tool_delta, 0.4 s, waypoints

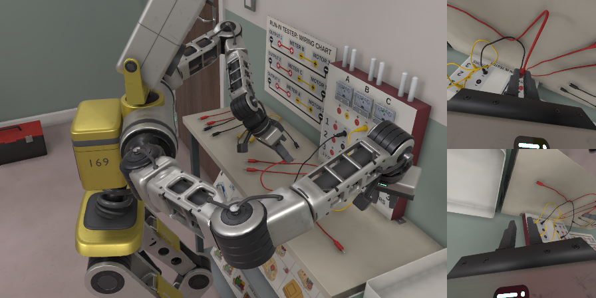R 321 565 719, 24 88 40, -86 0 50, 23. L 175 700 1094, 61 79 1, -34 25 91, 10. Base. Camera 798, -1 52 85, 100 1 0

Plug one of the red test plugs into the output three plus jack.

R500500500 L437519564496498493490 B500500500
